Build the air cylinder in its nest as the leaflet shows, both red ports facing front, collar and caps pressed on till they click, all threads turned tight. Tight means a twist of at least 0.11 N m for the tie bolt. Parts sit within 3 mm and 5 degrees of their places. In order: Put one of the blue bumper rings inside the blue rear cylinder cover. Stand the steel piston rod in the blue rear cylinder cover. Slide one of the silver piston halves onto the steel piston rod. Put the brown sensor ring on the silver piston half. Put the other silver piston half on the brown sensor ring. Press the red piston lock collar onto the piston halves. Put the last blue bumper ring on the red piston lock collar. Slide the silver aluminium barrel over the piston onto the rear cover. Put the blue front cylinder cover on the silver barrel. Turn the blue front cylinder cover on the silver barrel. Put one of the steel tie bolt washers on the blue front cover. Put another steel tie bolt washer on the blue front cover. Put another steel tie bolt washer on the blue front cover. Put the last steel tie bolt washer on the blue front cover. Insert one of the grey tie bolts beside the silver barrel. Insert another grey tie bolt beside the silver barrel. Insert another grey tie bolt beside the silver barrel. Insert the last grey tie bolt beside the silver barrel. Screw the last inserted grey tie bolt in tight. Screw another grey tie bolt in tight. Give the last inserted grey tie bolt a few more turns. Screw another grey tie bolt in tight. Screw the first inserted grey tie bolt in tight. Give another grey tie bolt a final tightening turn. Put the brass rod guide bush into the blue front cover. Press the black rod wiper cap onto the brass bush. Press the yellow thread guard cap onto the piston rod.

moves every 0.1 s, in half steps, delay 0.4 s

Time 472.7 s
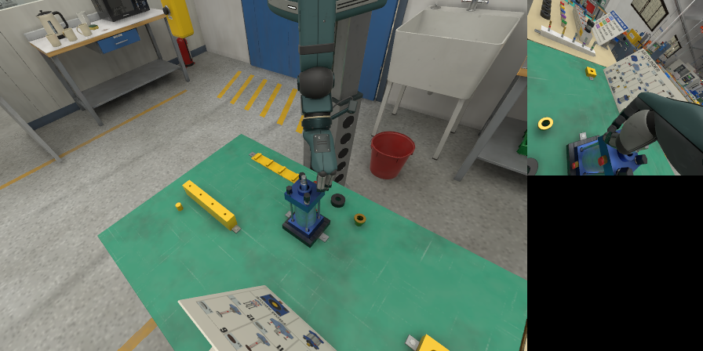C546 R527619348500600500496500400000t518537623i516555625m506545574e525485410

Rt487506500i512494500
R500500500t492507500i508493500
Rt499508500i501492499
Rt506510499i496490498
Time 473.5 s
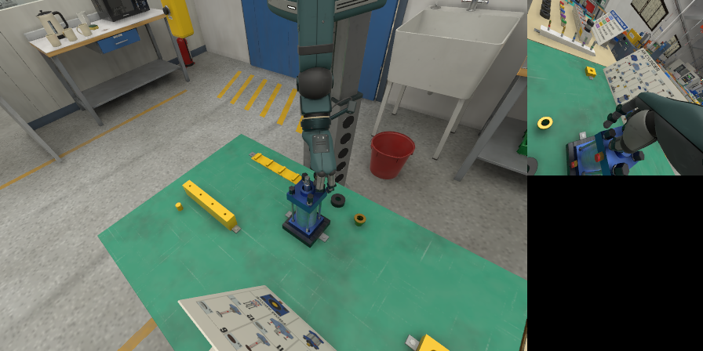C546 R526619348500600500496500400000t503537624i528556625m506545574e524485410

Rt508505498i496497498
Rt507505497i495496497
R496500500t507506497i495496498
Rt507506497i496496498
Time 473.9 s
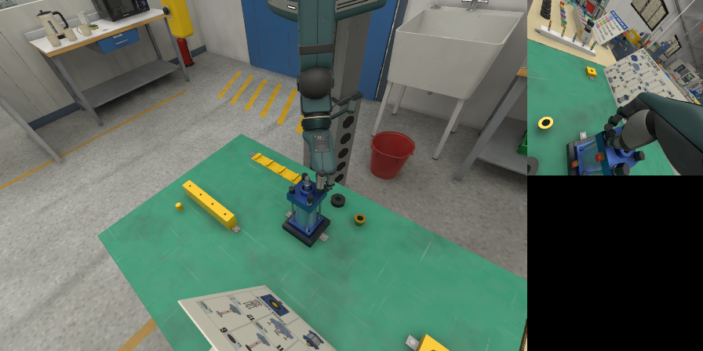C546 R526619348500600500496500400000t507537625i524554626m506545574e525485410

Rt506507498
Rt503505498
Rt499493502i498508502
Rt498489501i497511502
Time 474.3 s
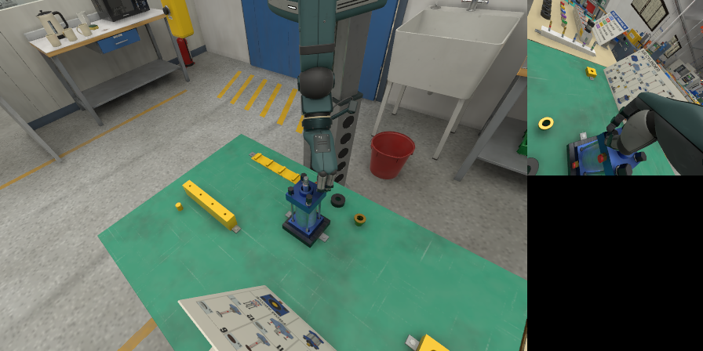C546 R527619348500600500496500400000t512536624i520555625m506545574e525485410

hold
Rt493495500i503504500
R500500500t489501500i509499500
R502500500t486505500i512496500
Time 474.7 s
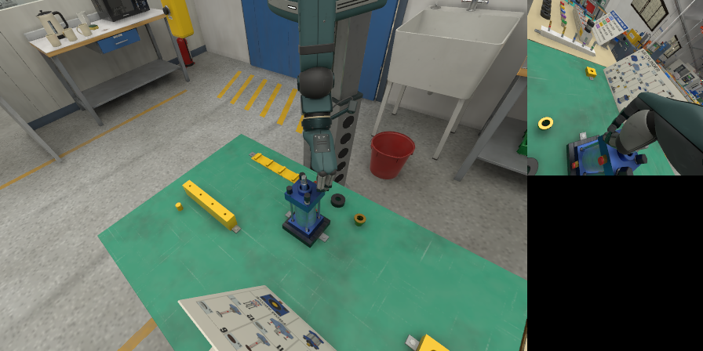C546 R526619348500600500496500400000t518536624i517557625m506545574e525485410

Rt490507500i510494500
Rt496508500i504493499
Rt504509499i498491498
Rt508510499i495490498
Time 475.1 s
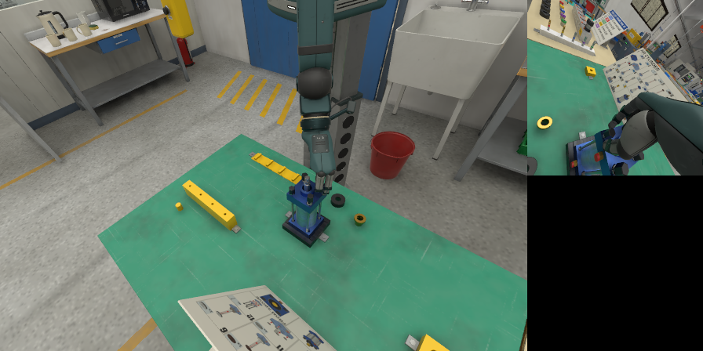C546 R526619348500600500496500400010t509529624i521563626m506545574e524485410

Rt509505500i496493499
Ri497496499
Rt508504499i497496498
Rt507505498i496496497
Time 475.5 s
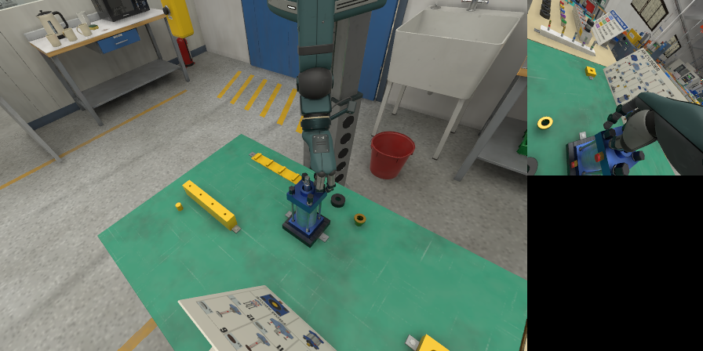C546 R526619348500600500496500400000t504538624i526554625m506545574e524485410

Rt507506498i496496498
Rt507506498i495496498
R496498500t507506497i495496498
Rt507507497
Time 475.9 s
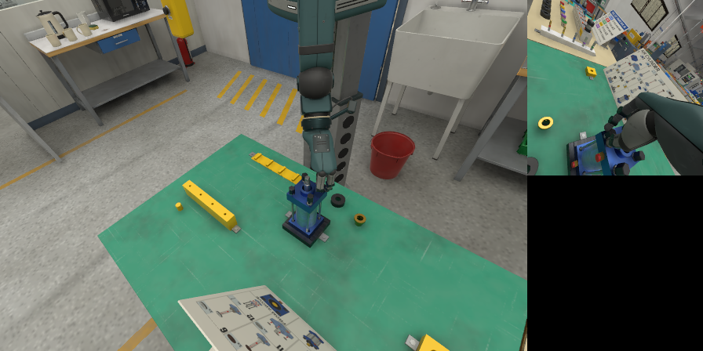C546 R526619348500600500496500400000t509536625i524554625m506545574e525485410

hold
Rt500494501i498506502
Rt499490501i498510501
Rt498490501i498511501
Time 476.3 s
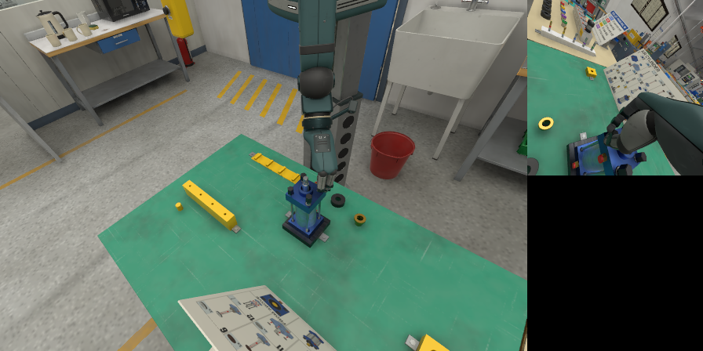C546 R527619348500600500496500400000t516537624i518555625m506545574e525485410

Rt495494500i501505500
Rt491499500i507501500
R502500500t487503500i511497500
Rt487506500i512494500
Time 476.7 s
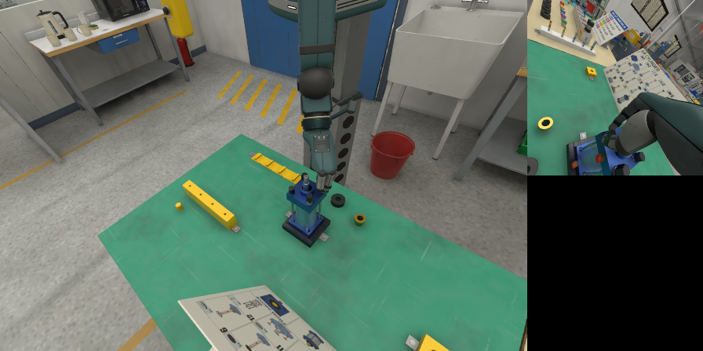C546 R526619348500600500496500400006t518532624i516561626m506545574e525485410

Rt493507500i506493500
Rt501509500i500492499
Rt507510499i495490498
Rt508509499i495491498
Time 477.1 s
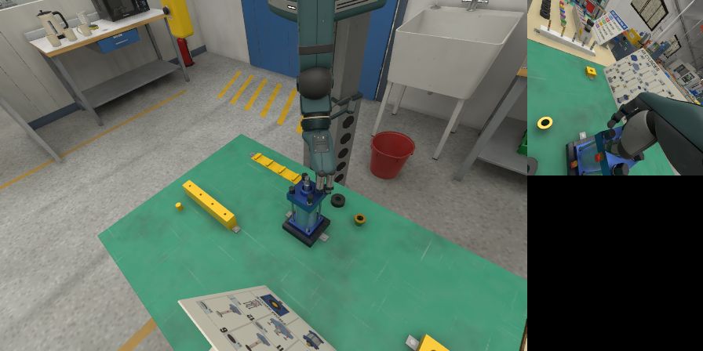C546 R526619348500600500496500400009t507530624i524562626m506545574e524485410

Rt508505500i497495499
R500500500t508504499i497496498
Ri496497498
Rt508505498i496497498
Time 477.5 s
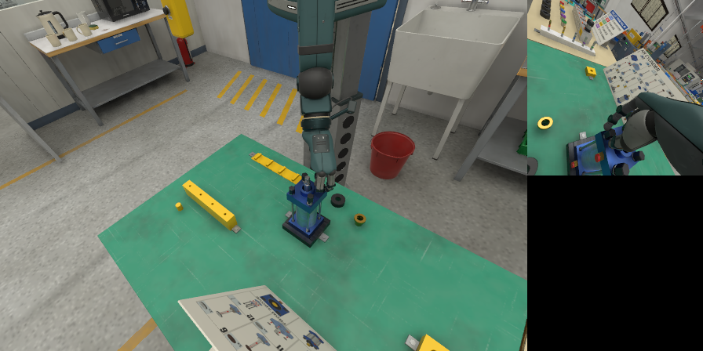C546 R526619348500600500496500400000t504538624i526554625m506545574e524485410

Rt507506498i495496498
R494500500t508506497i496496498
R494500500i496495498
Rt506507497
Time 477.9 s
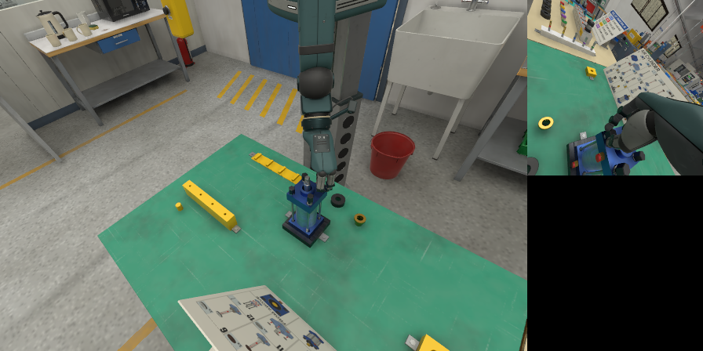C546 R527619348500600500496500400000t509536625i523555625m506545574e525485410

hold
Rt499492502i498509502
Rt498489502i498512502
Rt497490501
